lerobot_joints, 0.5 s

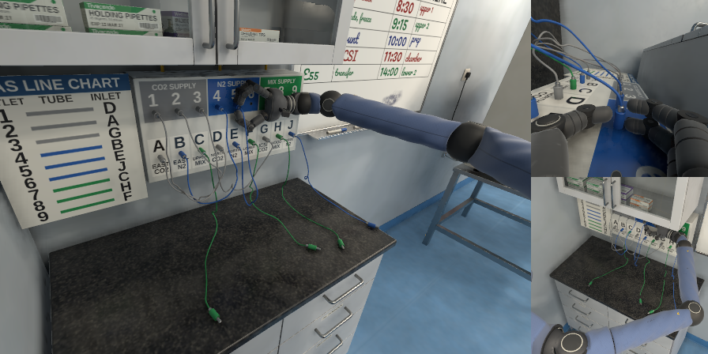R joints 84 50 -77 73 -13 51 76, 1026 -223 429, 27 96 1, -7 1 100, 19, tips 0 -22 159, 15 20 160, -15 19 159. Torso joints 685. Base. Camera 367 319 644, 60 -64 -47, -70 -71 7
{"j1.pos": 83.7, "j2.pos": 49.7, "j3.pos": -77.5, "j4.pos": 73.3, "j5.pos": -13.3, "j6.pos": 50.6, "j7.pos": 76.0, "grip.pos": 12, "thumb_x.pos": 0.0, "thumb_y.pos": -21.9, "thumb_z.pos": 158.8, "index_x.pos": 15.2, "index_y.pos": 19.9, "index_z.pos": 160.0, "middle_x.pos": -15.2, "middle_y.pos": 18.9, "middle_z.pos": 159.2, "t1.pos": 684.5, "forward.pos": 0.0, "left.pos": 0.0, "turn_left.pos": 0.0}

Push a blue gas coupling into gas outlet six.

{"j1.pos": 82.4, "j2.pos": 53.8, "j3.pos": -76.1, "j4.pos": 77.5, "j5.pos": -13.5, "j6.pos": 50.6, "j7.pos": 76.1, "grip.pos": 15, "thumb_x.pos": 0.0, "thumb_y.pos": -23.9, "thumb_z.pos": 158.8, "index_x.pos": 15.2, "index_y.pos": 21.9, "index_z.pos": 160.0, "middle_x.pos": -15.2, "middle_y.pos": 22.1, "middle_z.pos": 160.2, "t1.pos": 684.5, "forward.pos": -0.3, "left.pos": 0.0, "turn_left.pos": 0.0}
